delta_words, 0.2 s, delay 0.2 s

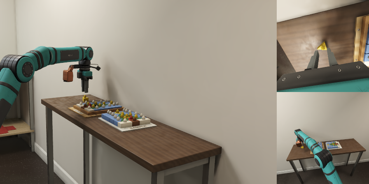R -316 368 1915, 0 100 0, 59 0 -81, 28. Camera 437, 0 19 98, 100 -3 0

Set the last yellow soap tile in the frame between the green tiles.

R down 26
